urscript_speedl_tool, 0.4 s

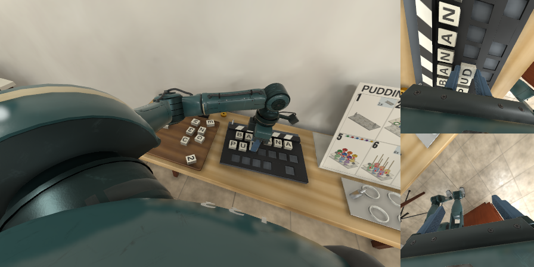R 409 262 -94, 0 100 1, 71 1 -71, 110. L 203 458 369, -2 100 1, -27 1 -96, 33. Base. Head 45 47. Camera 508, 0 73 68, 100 0 0

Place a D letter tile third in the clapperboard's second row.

speedl(in_tool([0.000, 0.000, 0.000, 0.00, 0.00, 0.00]), a=5) # right
rq_move(0) # right
speedl(in_tool([0.001, 0.001, 0.039, 0.00, 0.00, -0.01]), a=5) # left
rq_move(190) # left
set_base([0.000, 0.000, 0.000])
set_head([0.00, 0.00])
